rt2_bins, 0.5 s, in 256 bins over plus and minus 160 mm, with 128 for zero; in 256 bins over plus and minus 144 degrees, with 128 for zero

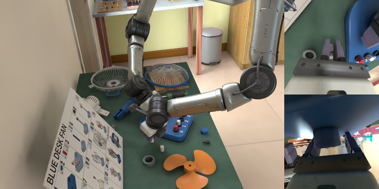R 301 8 55, -35 62 -71, -87 -49 0, 70. L 424 69 54, 0 -38 -92, -99 -11 5, 14. Base. Camera 898 770 812, -45 -70 -55, -80 59 -9

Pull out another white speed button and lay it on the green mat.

0 128 128 128 128 128 128 66 136 126 111 128 127 130 177 128 128 128
